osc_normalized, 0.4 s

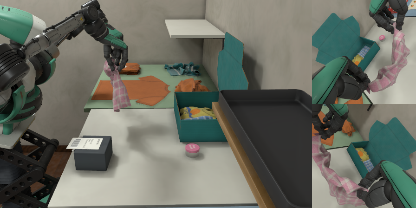R 497 -84 1111, 0 0 -100, 86 50 0, 1, tips 15 33 124, 21 49 125, 6 50 126, -13 47 122, -28 49 109. L 470 92 1112, 0 1 -100, -91 41 1, 0, tips 13 -47 121, 21 -52 126, 4 -53 126, -12 -47 121, -28 -49 110. Base. Camera 597 -1155 1418, 4 92 -40, 100 -5 0

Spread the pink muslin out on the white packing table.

[-0.151, 0.001, -0.086, 0.042, 0.004, -0.179, 1.00, 0.000, 0.000, 0.000, 0.000, 0.000, 0.000, 0.000, 0.000, 0.000, 0.000, 0.000, 0.000, 0.000, 0.000, 0.000, -0.084, 0.069, -0.092, -0.048, -0.005, -0.002, 1.00, 0.000, 0.000, 0.000, 0.000, 0.000, 0.000, 0.000, 0.000, 0.000, 0.000, 0.000, 0.000, 0.000, 0.000, 0.000, 0.000, 0.000, 0.000]
